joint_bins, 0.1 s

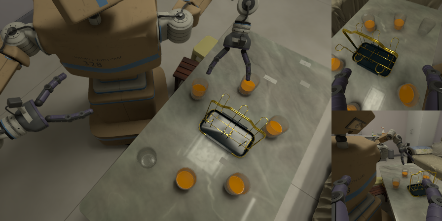R joints 95 29 -38 90 -78 58 150, 355 -60 405, -55 83 -11, 83 55 -4, 126, tips 0 -74 146, 0 74 147. L joints 100 144 -48 143 -60 40 -169, 245 452 268, 61 -21 -76, -28 -96 5, 126, tips 0 75 146, 0 -74 147. Torso joints 110. Camera 677 167 906, -43 4 -90, 11 99 -1

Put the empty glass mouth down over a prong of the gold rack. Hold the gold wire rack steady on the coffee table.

128 127 132 131 127 126 130 255 128 128 128 128 128 128 129 130 127 128 130 129 126 255 128 128 128 128 128 128 121
